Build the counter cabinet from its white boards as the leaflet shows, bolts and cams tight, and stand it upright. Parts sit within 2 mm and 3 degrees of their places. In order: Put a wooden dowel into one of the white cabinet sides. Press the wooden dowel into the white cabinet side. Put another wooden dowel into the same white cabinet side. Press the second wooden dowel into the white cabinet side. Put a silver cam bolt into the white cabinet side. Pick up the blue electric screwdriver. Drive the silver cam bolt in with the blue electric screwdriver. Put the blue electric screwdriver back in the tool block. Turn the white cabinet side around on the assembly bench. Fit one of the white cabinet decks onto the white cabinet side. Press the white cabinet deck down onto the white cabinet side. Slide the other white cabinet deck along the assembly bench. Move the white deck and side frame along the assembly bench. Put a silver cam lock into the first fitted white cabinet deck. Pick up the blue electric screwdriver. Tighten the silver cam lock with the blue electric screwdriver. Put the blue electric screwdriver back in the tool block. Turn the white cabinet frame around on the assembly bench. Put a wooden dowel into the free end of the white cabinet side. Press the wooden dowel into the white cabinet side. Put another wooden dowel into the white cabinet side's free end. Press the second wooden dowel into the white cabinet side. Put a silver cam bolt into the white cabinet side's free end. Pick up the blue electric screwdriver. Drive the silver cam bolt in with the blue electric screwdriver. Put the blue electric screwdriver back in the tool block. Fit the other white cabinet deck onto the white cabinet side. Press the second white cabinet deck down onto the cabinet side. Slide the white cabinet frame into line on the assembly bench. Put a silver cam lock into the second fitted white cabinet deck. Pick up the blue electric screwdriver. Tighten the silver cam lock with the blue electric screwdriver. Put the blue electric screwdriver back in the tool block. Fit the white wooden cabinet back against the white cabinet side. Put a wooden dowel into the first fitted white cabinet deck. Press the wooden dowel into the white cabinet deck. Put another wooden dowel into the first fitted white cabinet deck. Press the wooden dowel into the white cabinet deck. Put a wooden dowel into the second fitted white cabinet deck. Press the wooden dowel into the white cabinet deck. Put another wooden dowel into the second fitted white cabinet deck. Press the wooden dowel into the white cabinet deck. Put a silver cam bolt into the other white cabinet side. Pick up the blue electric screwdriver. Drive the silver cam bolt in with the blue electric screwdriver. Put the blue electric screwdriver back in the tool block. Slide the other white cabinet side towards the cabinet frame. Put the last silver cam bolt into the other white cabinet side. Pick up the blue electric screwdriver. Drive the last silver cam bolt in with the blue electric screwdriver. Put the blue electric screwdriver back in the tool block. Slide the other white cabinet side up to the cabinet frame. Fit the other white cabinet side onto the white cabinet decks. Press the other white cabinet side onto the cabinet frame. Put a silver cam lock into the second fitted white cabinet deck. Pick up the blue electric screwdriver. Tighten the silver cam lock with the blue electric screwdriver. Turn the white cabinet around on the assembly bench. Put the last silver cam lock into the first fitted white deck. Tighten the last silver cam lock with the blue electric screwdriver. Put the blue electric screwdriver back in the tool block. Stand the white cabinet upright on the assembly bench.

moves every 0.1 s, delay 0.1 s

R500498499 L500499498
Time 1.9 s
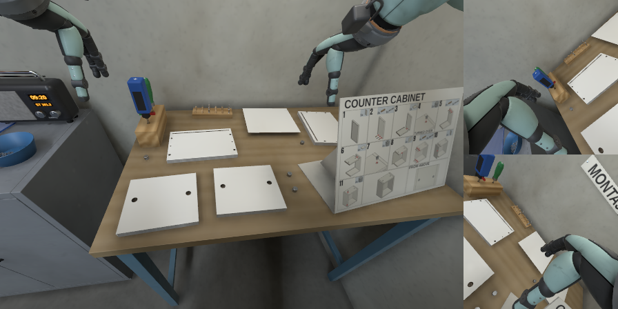C543 R545534345500600500476500597081t513490603i518589604m503590605e610503278 L445529331500600500524500403081t513510603i518411604m503410605e394513266 E486532

B502498505
B507494517
B513489533
R500501502 L500500503 B519484547
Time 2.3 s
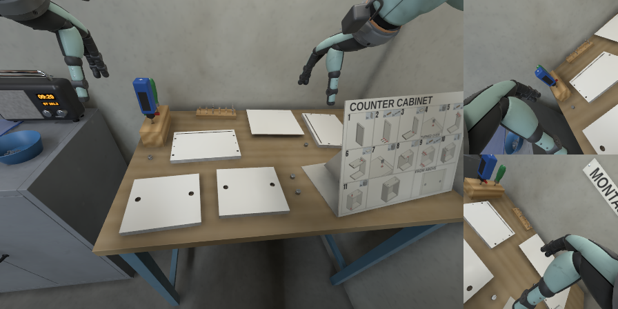C543 R545534346500600500476500597081t513490603i518589604m503590605e610503280 L445529331500600500524500403081t513510603i518411604m503410605e395514267 E486532

B523480558
B526477566
B528477569
B527478567
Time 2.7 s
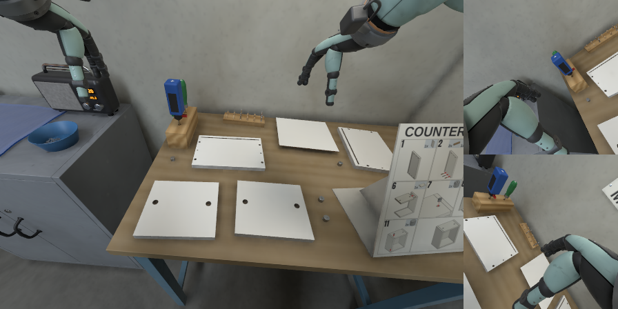C543 R545535346500600500476500597081t513490603i518589604m503590605e609503279 L444530331500600500524500403081t513510603i518411604m503410605e394513266 E486532

B524480560
B520483550
B515487537
B508493521
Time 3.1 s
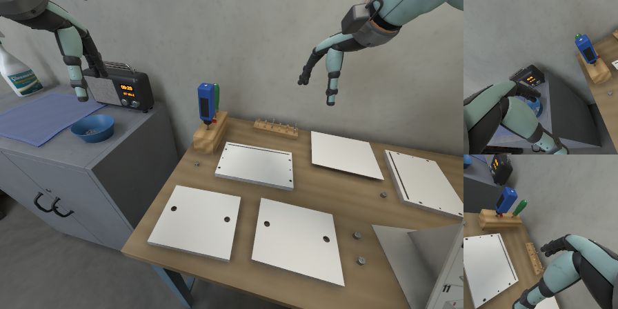C543 R545535345500600499476501597081t513490603i518589604m503590605e609503277 L444530330500600500524500403081t513510603i518411604m503410605e394513265 E486532

R500497496
hold
hold
hold
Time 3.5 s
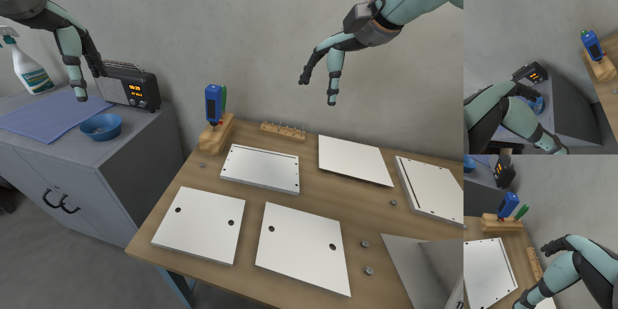C543 R545534345500600500476500597081t513490603i518589604m503590605e610503279 L444529330500600500524500403081t513510603i518411604m503410605e394513266 E486532

hold
hold
hold
hold
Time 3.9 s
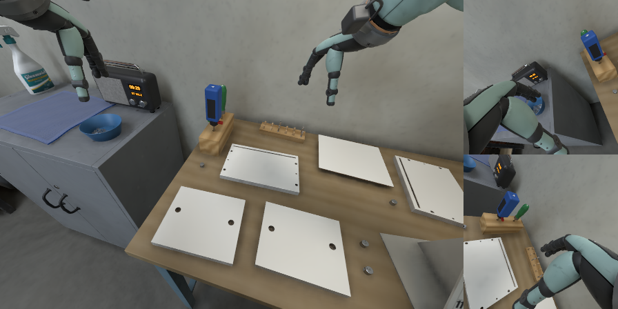C543 R545535345500600500476500597081t513490603i518589604m503590605e610503278 L444530331500600500524500403081t513510603i518411604m503410605e394513265 E486532

hold
hold
hold
hold
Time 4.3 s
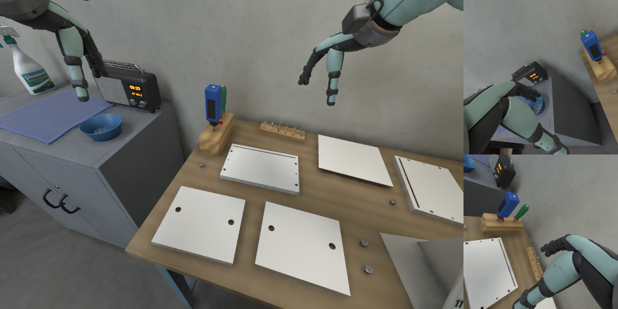C543 R545534345500600500476500597081t513490603i518589604m503590605e610503279 L444529331500600500524500403081t513510603i518411604m503410605e394513266 E486532

Ri501500500m501500500
Ri502500500m502500500
hold
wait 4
R502501506500506500500t500504501i500492501m500495500
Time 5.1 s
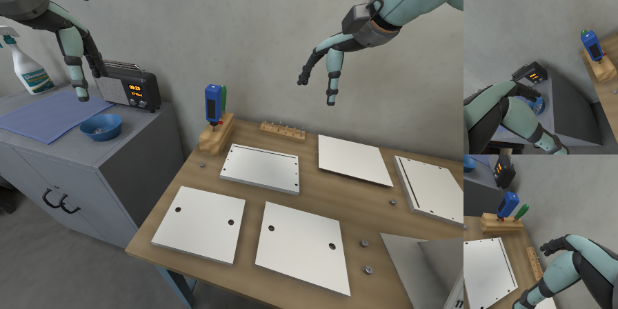C543 R545534345500600500476500597081t513490603i520589604m505590605e610503278 L444530331500600500524500403081t513510603i518411604m503410605e394513266 E486532

R506505514500513500500t500510501i500487501m500489500e493501511
R510517525500518500500t500511501i500486501m500488500e492506518
R513529535500520500500t500513500i500489500m500488500e489507522
R515535539501520500500t500511500i500489500m500488500
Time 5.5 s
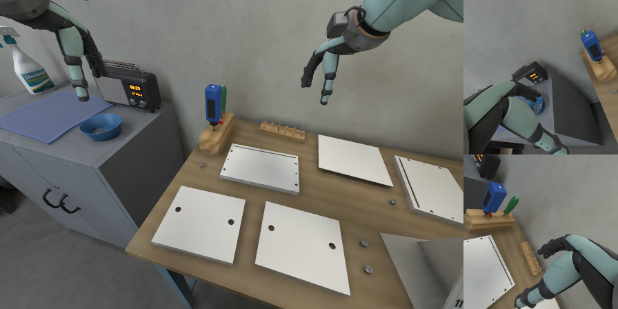C543 R548540354500600499497501600066t513499605i520576606m505579605e606505285 L444529331500600500524500403081t513510603i518411604m503410605e395513266 E486532

R514536538501519499500t500512500i500489500m500488500
R514537537501518499500t500513500i500489500m500488500
R514537536501517500500t500512500i500488500m500488500
R514538536501517500500t500510500m500488500
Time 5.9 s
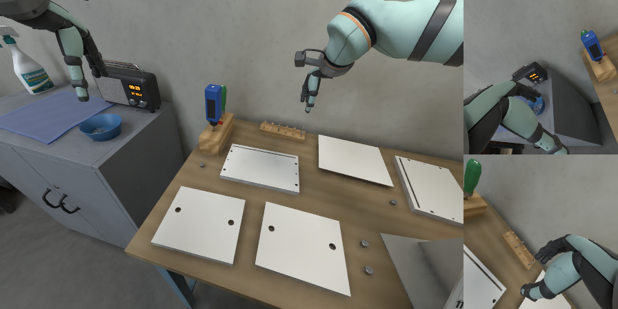C543 R555557371500600499525501597038t513513605i520563606m505565605e599508295 L444529331500600500524500403081t513510603i518411604m503410605e394513266 E486532

R514539537501517500500t500510500i500494500m500495500
R514540536501517500500t500503500i500496500m500495500
R513540535502517499500t500504500m500497500
R513540534502518499500t500504499i500496499m500497499
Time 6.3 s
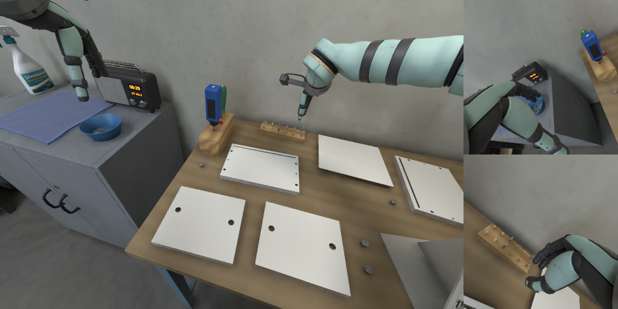C543 R561575387500600499549501587021t513522605i520555606m505556605e589516307 L444529331500600500524500403081t513510603i518411604m503410605e394513265 E486532

R512540531501518500500t501516495i499491497m500492497
R509535523501516500500t500503499i500498499m500498499
R505527514501513500500t500498501i500502501m500501501
R502513505
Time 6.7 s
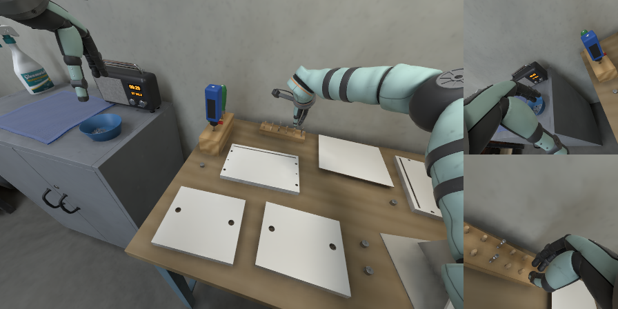C543 R566591400500600499569501572007t513531602i519549604m505551604e577528316 L445529330500600500524500403081t513510603i518411604m503410605e395513265 E486532

R501502500502502499500m500502501
hold
hold
R499498499500500500500
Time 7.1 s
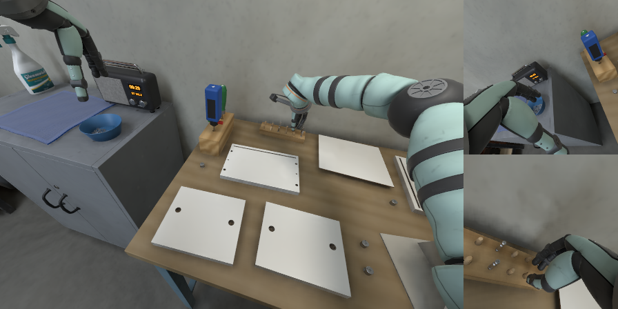C543 R566594401500600500572499569016t513525605i520553606m505554605e577529317 L445529330500600500524500403081t513510603i518411604m503410605e394513265 E486532

R499499499
R500502498
R501508497
R501511497
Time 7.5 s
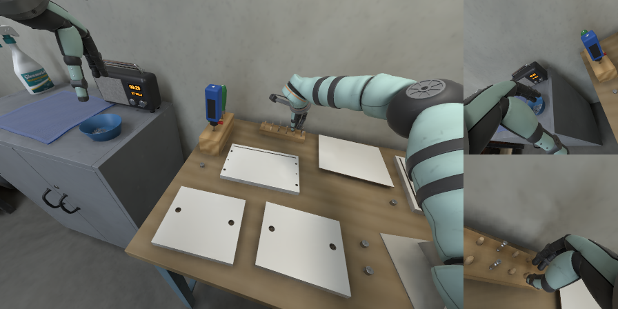C543 R566595401500600500572500569016t513525605i520553606m505554605e577530317 L445530330500600500524500403081t513510603i518411604m503410605e395513265 E486532

R500511498
R499508498
hold
R500499498
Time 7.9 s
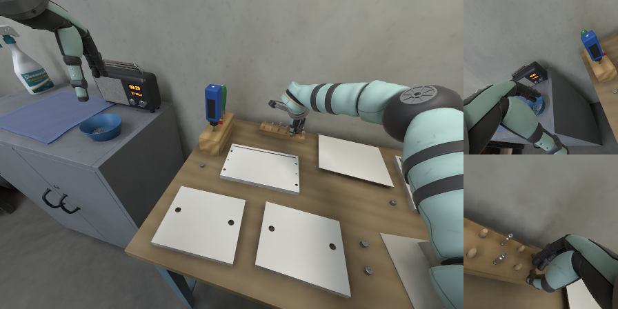C543 R566600400500600500572500569016t513525605i520553606m505554605e577532317 L445529330500600500524500403081t513510603i518411604m503410605e395513265 E486532

hold
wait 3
R500497498
R500496497
hold
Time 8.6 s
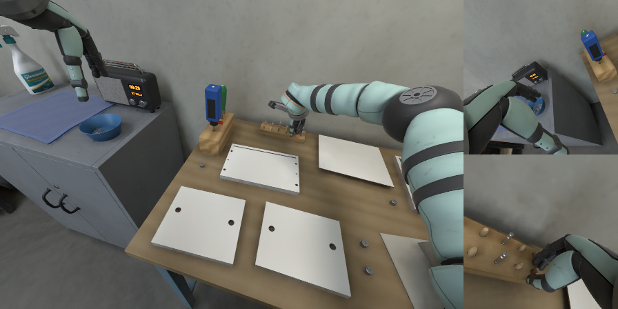C543 R566600400500600500572500569016t513525605i520553606m505554605e577532317 L445529330500600500524500403081t513510603i518411604m503410605e395513265 E486532

hold
hold
Rt500506500i500495500m500496500
Ri500494500m500495500
Rt500506500m500495500
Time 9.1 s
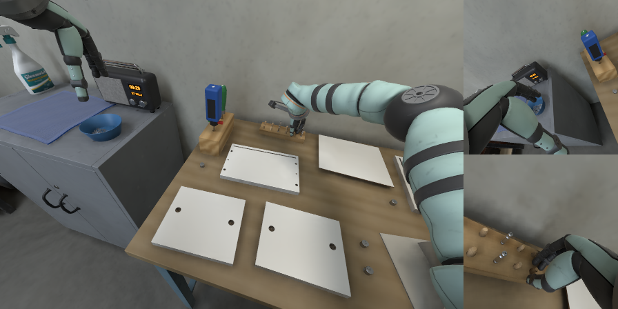C543 R566599400500600500572500569012t513527605i520551606m505552605e577531317 L445529330500600500524500403081t513510603i518411604m503410605e395513265 E486532

Rt500502499m500499499
Rt500505498i500496499m500498499
Rt500501500i500499500m500498500
Rt500501500i500499499m500499500
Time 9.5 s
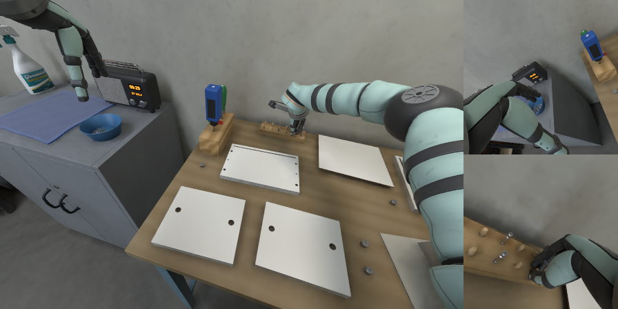C543 R566599400500600500572500569003t513532604i520546605m505549605e577531317 L445529330500600500524500403081t513510603i518411604m503410605e395513265 E486532

Rt500503499i500498499
hold
Rt500504499i500498500m500499500
R500497498m500498499
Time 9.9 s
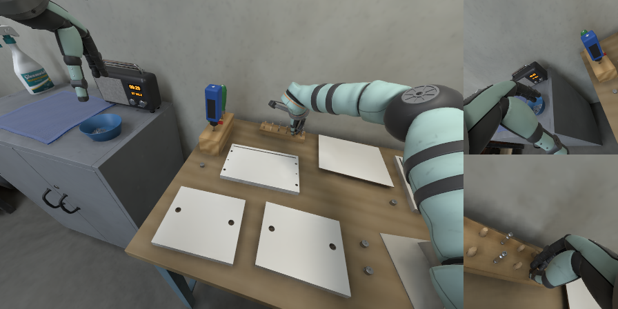C543 R566599400500600500572500569001t513533604i520545605m505549605e577531317 L445529330500600500524500403081t513510603i518411604m503410605e395513265 E486532

R500493498
R500489499m500497499
R499485499i500498499
R497482496500497500500
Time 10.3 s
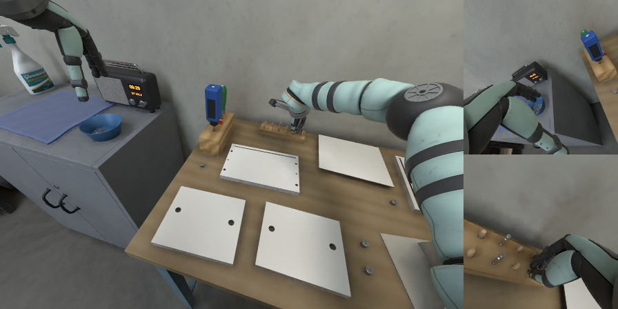C543 R566597400500600500572500569000t513533604i520544605m505548605e577530316 L445529330500600500524500403081t513510603i518411604m503410605e395513265 E486532

R491481491500491500500
R481483484500484500500i499500500m500498499
R468487476500479500500
R459491469501477500500
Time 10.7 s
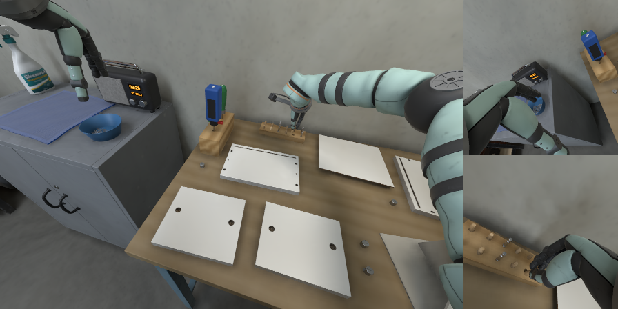C543 R560590396501600500559499581000t513533604i520544605m505548605e583522312 L445529330500600500524500403081t513510603i518411604m503410605e394513265 E486532

R455494466501476500500t500502499
R453496465500477500500
R453498465500478501500
R453499465500478501500t500503499e495493499
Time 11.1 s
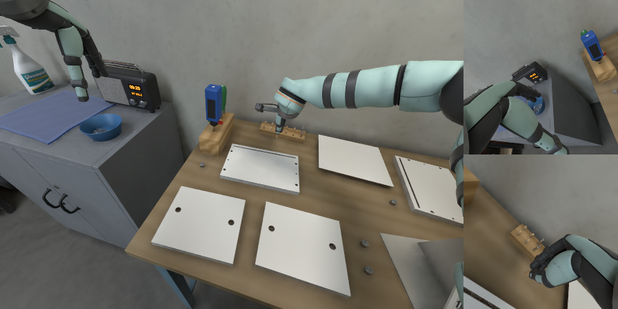C543 R540588382501600502528498596000t513533604i519544605m505548605e586518309 L445529331500600500524500403081t513510603i518411604m503410605e395513266 E486532

R454500465500478500500
R454500465500478500500
R454501465500477500500
R454504466500476501500
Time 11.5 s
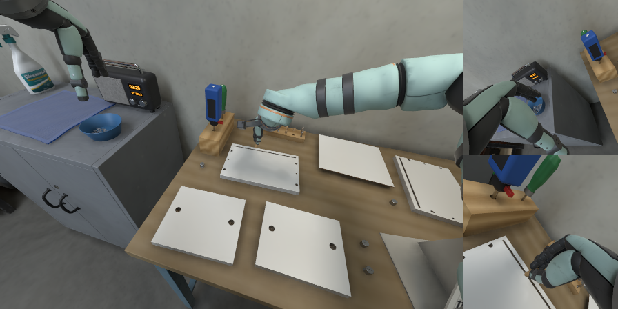C543 R520588367500600503495497600000t513533604i519544605m505548605e582515310 L445529330500600500524500403081t513510603i518411604m503410605e395513265 E486532

R454507466500475501500
R460509470500476500500
R472512478500480500500
R484511487499486501500
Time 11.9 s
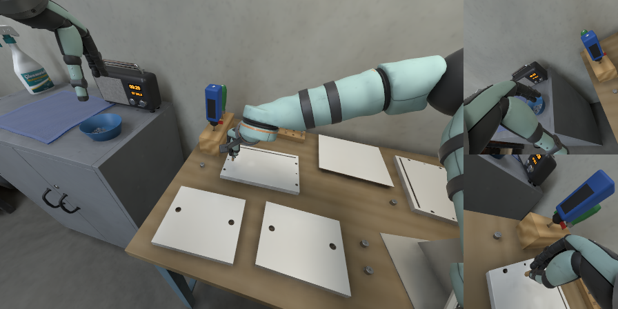C543 R502592354499600504460496592000t513533604i519544605m505548605e577517312 L445529331500600500524500403081t513510603i518411604m503410605e395513266 E486532

R493506494499493501500
hold
hold
hold
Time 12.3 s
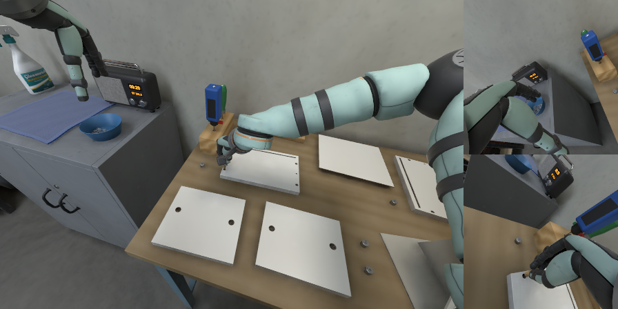C543 R499595352498600503452497588000t513533604i519544605m505548605e577518313 L445529330500600500524500403081t513510603i518411604m503410605e395513265 E486532

R500501498505500497500
R500502498508500495500
R500501499506500497500
hold
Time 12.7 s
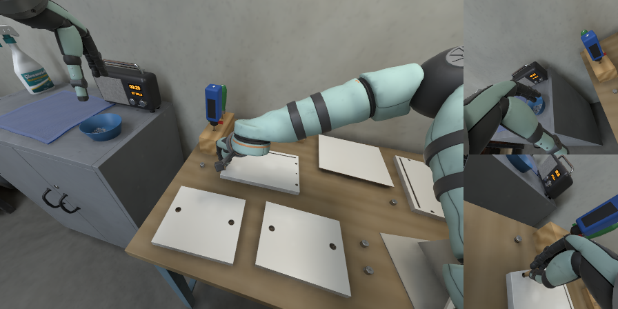C543 R500596352503599511452492587000t513533604i519544605m505548605e575518313 L445529331500600500524500403081t513510603i518411604m503410605e395513265 E486532

hold
hold
hold
R500499498
R500501498
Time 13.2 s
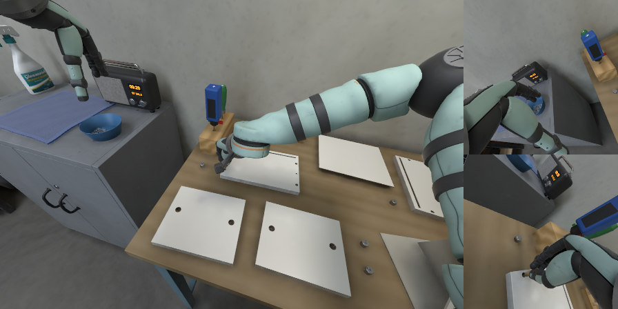C543 R500596352503599511451492587000t513533604i519544605m505548605e574518314 L445529330500600500524500403081t513510603i518411604m503410605e395513265 E486532

hold
R500501499
R500501499
R501501499
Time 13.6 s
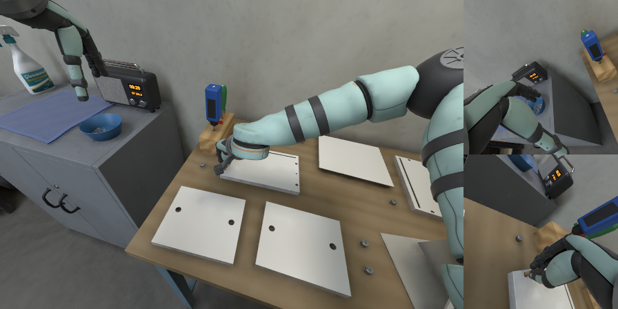C543 R499597352503599511451492587000t513533604i519544605m505548605e574519314 L445529331500600500524500403081t513510603i518411604m503410605e395513265 E486532

R501501499
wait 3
Rt500501500m500499500
Rt500499500i500501500m500501500
Rt500498500i500502500m500502500
Rt500498500i500503500m500502500
